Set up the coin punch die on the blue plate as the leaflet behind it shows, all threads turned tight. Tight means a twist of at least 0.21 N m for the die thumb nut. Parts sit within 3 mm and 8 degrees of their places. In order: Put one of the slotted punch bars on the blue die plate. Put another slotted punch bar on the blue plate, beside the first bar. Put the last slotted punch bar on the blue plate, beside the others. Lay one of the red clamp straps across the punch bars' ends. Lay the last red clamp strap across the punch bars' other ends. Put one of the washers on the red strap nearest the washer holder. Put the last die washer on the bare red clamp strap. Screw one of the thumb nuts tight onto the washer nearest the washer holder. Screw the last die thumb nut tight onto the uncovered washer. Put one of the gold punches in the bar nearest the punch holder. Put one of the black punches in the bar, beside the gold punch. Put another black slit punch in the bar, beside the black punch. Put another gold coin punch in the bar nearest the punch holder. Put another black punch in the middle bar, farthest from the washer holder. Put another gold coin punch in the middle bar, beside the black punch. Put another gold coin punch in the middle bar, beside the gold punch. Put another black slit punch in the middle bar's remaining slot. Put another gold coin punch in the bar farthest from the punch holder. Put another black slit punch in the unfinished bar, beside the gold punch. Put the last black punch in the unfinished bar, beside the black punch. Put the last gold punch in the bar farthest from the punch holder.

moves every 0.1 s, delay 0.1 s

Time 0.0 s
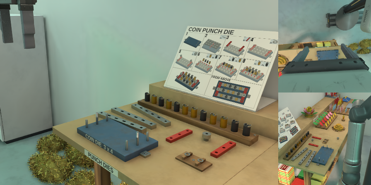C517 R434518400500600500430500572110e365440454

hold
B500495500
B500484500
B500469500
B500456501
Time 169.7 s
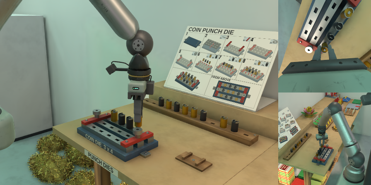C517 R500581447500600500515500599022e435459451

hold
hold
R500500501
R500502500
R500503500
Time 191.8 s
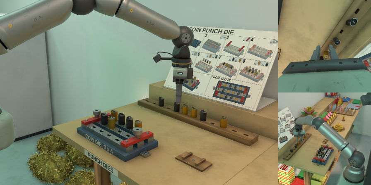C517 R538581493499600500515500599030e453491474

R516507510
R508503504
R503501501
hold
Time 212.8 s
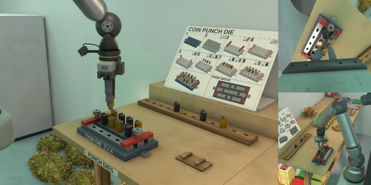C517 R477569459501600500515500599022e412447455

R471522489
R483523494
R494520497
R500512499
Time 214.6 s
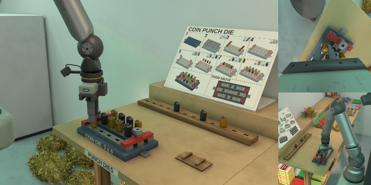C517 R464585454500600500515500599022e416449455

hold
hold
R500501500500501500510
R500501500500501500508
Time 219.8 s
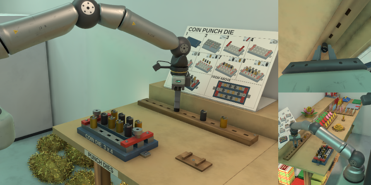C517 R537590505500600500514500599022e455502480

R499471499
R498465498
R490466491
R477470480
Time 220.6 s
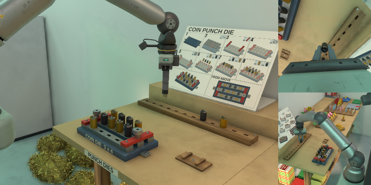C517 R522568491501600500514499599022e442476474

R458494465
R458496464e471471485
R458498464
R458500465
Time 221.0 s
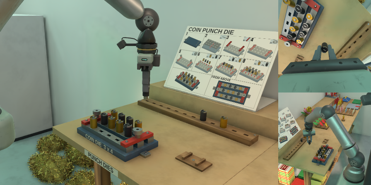C517 R503566475501600500514500599022e429460467

R458502465
R458505465
R459508466
R459512466
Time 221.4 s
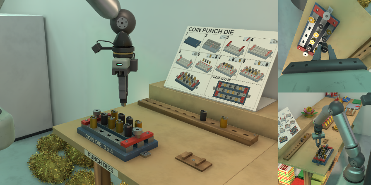C517 R485568459501600500514500599022e417451458

R465517470
R474523478
R485525487
R493522494
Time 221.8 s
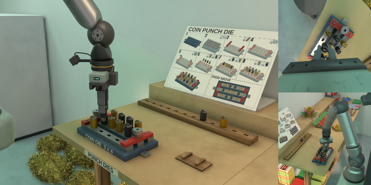C517 R473575448500600500514500599022e414447452

R498515499
R500507501
hold
hold
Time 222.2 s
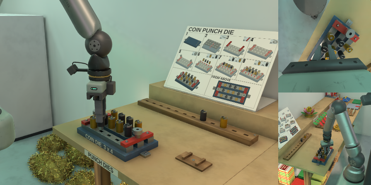C517 R471582447500600500514500599022e418450453

hold
R501500500
R500501500
R500503500
R500504500
R500504500
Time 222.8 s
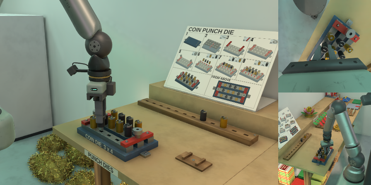C517 R471582447500600500514500599022e419450453

R500504500
R500504500
R500505500
R500505500
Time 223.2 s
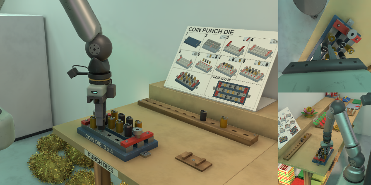C517 R471584447500600500514500599022e420451453

R500504500
R500503500
hold
hold
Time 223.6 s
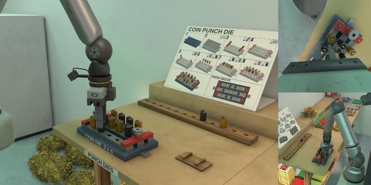C517 R471586447500600500514500599022e422452453

R500500500500501500510
R500500500500501500508
R500500500500500500500
hold
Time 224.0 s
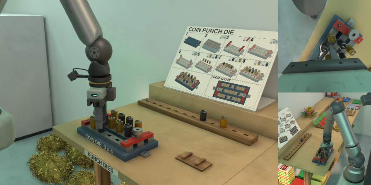C517 R471586447500600500515500599030e422452453

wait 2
R500489500
R500477500
R503472501
R509474504
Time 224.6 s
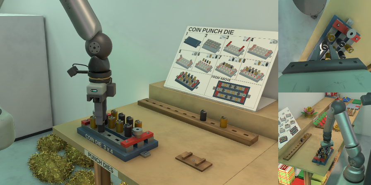C517 R471581447500600500515500599030e418449453

R524483509
R538492514500500499500
R546499518
R548501519500500499500
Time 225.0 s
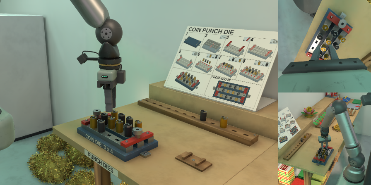C517 R481574451501600500515500599030e418450454

R549502519
R549503519500500498500
R549504518
R549505519
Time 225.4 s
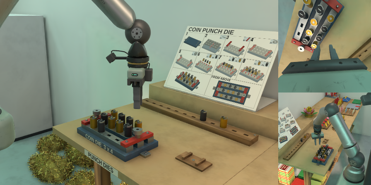C517 R502574459502600500515500599030e430459461

R549505519500500498500
R549505518
R549506518500500498500
R549507519
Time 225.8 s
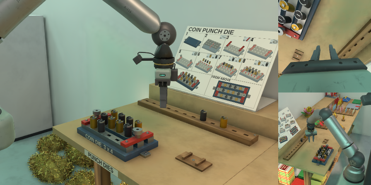C517 R523576468504600500515500599030e443472466

R549506519500500498500
R549507518
R546508517
R541508516500500498500
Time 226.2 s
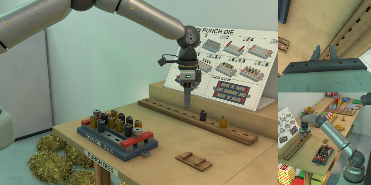C517 R545579477505600499515500599030e457491467

R530507512
R520506507
R510504503
hold
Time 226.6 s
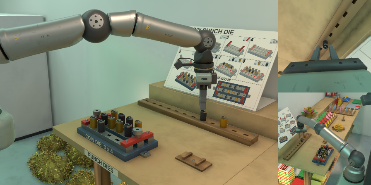C517 R558582482506600499515500599030e466514464

hold
hold
R501506501
R500511501
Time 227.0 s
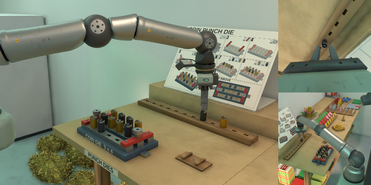C517 R559583482507600499515500599030e467515464

R500514500
R500513500
R500511500
R500507500
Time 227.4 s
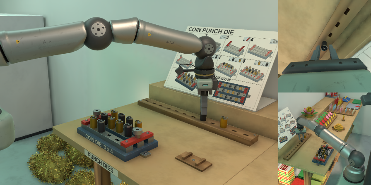C517 R559588483507600499515500599030e467518464

R500503500
hold
hold
hold
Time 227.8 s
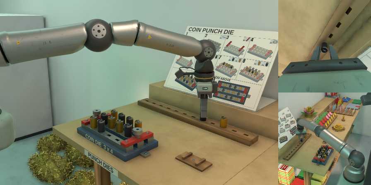C517 R559590483507600499515500599030e467519464

R500500500500499500470
hold
hold
hold
R500494499
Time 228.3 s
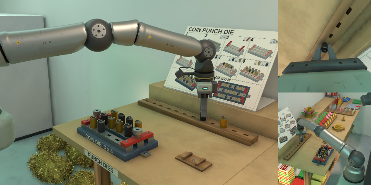C517 R559590483507600499514500599022e467518464

R500483499
R499473499
R498468499
R491468496
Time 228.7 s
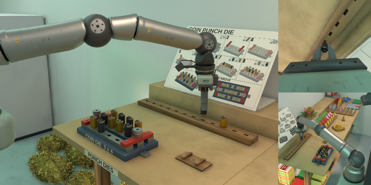C517 R558582482507600499514500599022e467515464

R481474491
R472478486e475444511
R464482482e470444509
R458485479e467445502
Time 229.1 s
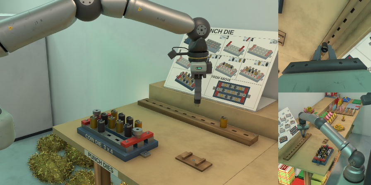C517 R549571477507600499514499599022e459496466

R454489477
R454493477499501501500
R454495477
R454496476
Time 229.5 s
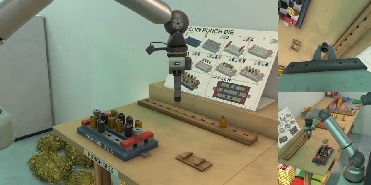C517 R530567467507600499515500599022e445473466

R453498477
R454500477
R454501477
R454502477
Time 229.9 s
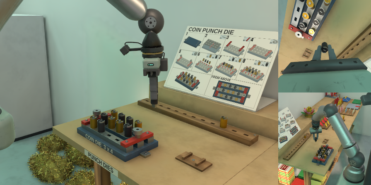C517 R510566457507600499515500599022e431460461

R454504477
R455507477
R456510478
R459514479
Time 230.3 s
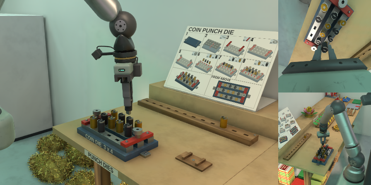C517 R492568447507600499515500599022e420451454

R469520484
R480524490
R491523495
R497518498
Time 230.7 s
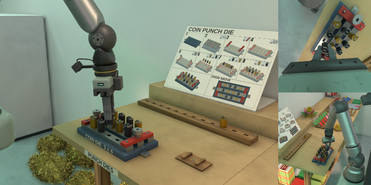C517 R478578440507600499515500599022e417448450

R500509500
hold
R500499500
hold
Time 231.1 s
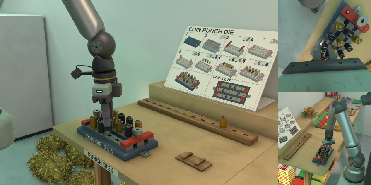C517 R478582440507600499515500599022e421450450

R500500500
R500501500
R500502500500501500500
R500503500
R500504500
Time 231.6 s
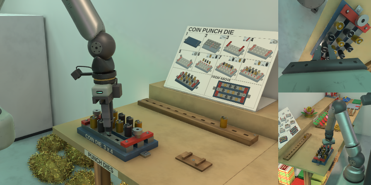C517 R478582440507600499516500599022e421451450

R500505500
R500505500
R500504500
R500504500
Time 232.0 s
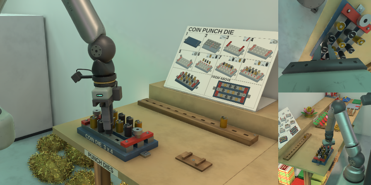C517 R478584440507600499516500599022e423451451

R500504500
R500504500
hold
R500501500
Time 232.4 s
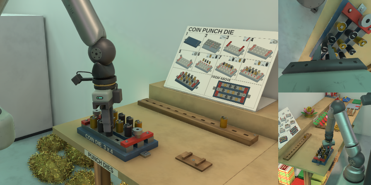C517 R478586440507600499516500599022e424452451

hold
hold
R500500500500500500510
R500500500500500500508
hold
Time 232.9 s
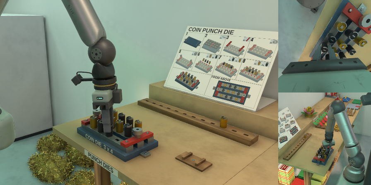C517 R478586440507600499516500599022e425452451

hold
hold
hold
R500488500
R500476500
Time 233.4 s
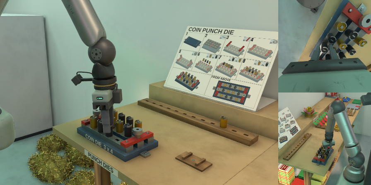C517 R478586440507600499516500599030e425452451

R503471501
R509473503500500499500
R525482507500500498500
R541491511500500498500
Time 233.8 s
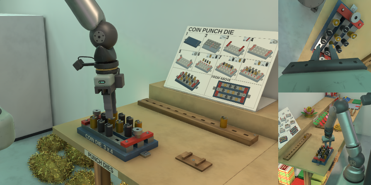C517 R480575440508600499516500599030e416448450

R551499514499499498500
R552501514499499497500
R553502514500500496500
R554504514500500496500
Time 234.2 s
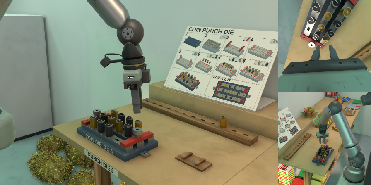C517 R502573447512599498515500599030e426454455

R553505514499500496500
R553505515499500496500
R553505515500500496500
R553505514500500496500e528533510
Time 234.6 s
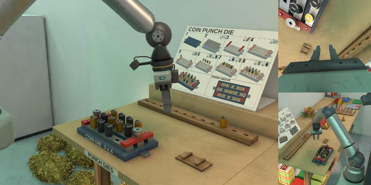C517 R523575453516599497515501599030e439466460

R553506514500500496500
R553507515499500496500
R553507514499500496500
R553508514500499496500
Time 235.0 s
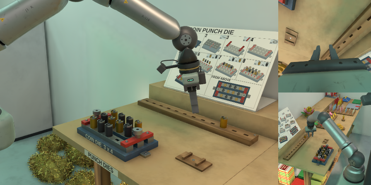C517 R549578461521598496515501599030e452482464

R550508513500499496500
R545509511500500496500
R534508509
R522507505500500498500
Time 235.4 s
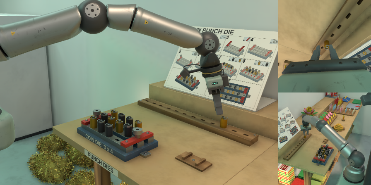C517 R569581467526597496515500599030e464505462

R511504502
hold
hold
hold
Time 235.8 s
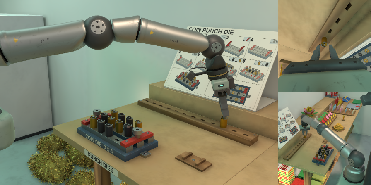C517 R573583468527596496515500599030e468516459

R500506500
R500512500
R500514500
R500513500
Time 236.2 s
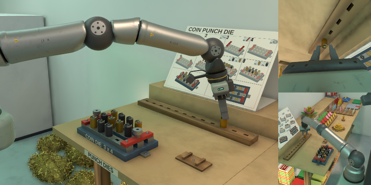C517 R573586468527596496514500599030e468517459

R500511500
R501507500
R501502499
R500501499
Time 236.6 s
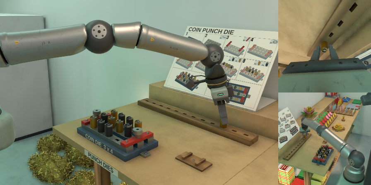C517 R574590468527596496514500599030e469519459

hold
hold
R500499500500500500470
hold
